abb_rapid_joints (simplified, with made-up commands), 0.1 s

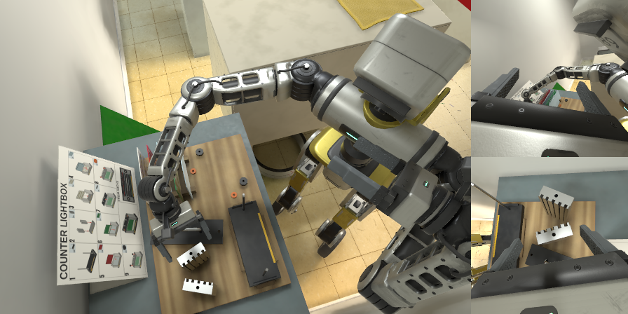R joints 86 43 -88 72 -66 64 -51, 574 -171 1025, 15 55 -82, 96 -27 0, 110. L joints 74 2 -1 119 92 -92 160, 298 18 1430, 0 -100 -6, -84 3 -53, 110. Torso joints 469. Base. Camera 576 43 1845, -31 -34 -89, -69 72 -3
T_ROB_R: MoveAbsJ [86.1,42.8,-88.5,72.3,-65.8,64.3,-51.2], v10, fine, tool0;
T_ROB_R: g_MoveTo 110.0;
T_ROB_L: MoveAbsJ [73.7,2.1,-0.5,119.1,92.2,-92.0,160.4], v10, fine, tool0;
T_ROB_L: g_MoveTo 110.0;
Set_torso [469.0];
Set_base [0.0,0.0,0.0];

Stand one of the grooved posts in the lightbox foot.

T_ROB_R: MoveAbsJ [84.2,40.5,-87.8,67.4,-64.7,65.9,-58.0], v200, fine, tool0;
